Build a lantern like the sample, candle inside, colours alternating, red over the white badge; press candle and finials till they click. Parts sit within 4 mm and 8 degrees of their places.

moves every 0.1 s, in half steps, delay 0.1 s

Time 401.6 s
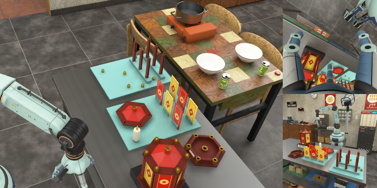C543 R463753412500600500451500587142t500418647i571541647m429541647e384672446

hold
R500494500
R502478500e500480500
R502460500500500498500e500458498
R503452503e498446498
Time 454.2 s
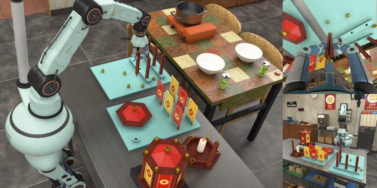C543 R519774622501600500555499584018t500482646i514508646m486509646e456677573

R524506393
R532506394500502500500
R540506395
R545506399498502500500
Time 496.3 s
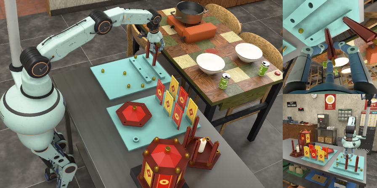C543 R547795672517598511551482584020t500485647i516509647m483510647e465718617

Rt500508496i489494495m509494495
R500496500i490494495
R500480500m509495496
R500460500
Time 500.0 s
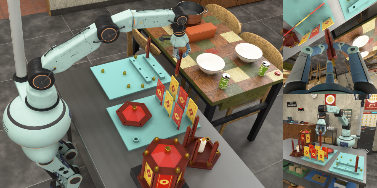C543 R572751600518598510555482581018t500486646i515509646m483510646e477697570

B500465501
B500464501
B500464501
B500463501
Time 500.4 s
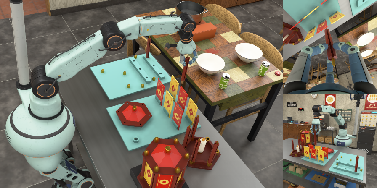C543 R580751586518598510555482581018t500486646i515509646m483510646e484697557

B500461500
B500461500
B500461501
B500461501
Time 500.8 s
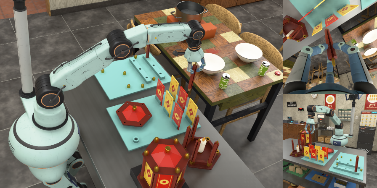C543 R588751571518598510555482581018t500486646i515509646m483510646e492697542

B499462501
Rt500507497i489495495m510495495 B499462501
B500462500
B500464500
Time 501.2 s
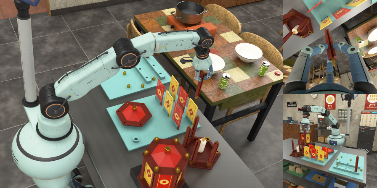C543 R596750555518598510555482582018t500486646i515509646m483510646e502697524

B500465501
B500466501
B500468500
B500470500
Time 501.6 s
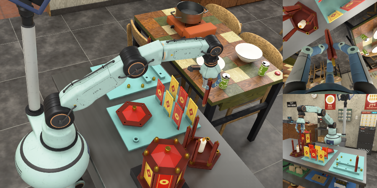C543 R603751543518598510555482582018t500486646i515509646m483510646e507697514

B500471501
B500474501
B500476500
B500478500
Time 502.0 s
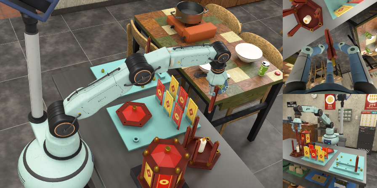C543 R608751533518598510555482582018t500486646i515509646m483510646e513697503

B500481501
B500484501
B500486500
B500489500
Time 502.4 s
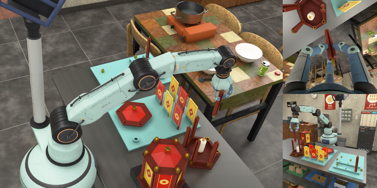C543 R612751526518598510554482582018t500486646i515509646m483510646e517697495

B500492500
B500495500
hold
hold
